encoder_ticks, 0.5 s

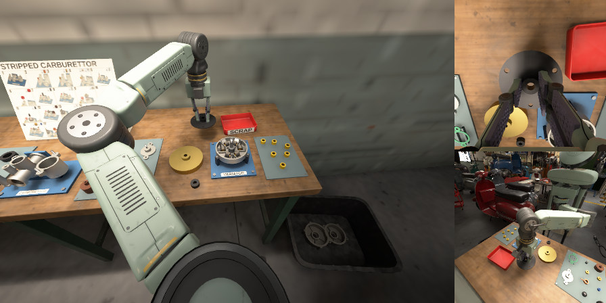R joints -44 105 82 77 76 101 -35, 806 41 98, -1 0 -100, 0 -100 0, 26. Torso joints 552. Base. Head -5 46. Camera 236 -7 482, 69 -6 -72, -9 -100 0
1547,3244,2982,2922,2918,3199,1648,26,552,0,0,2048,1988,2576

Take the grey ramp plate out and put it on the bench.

1540,3183,3033,2941,2971,3130,1655,18,552,0,0,2048,1988,2576
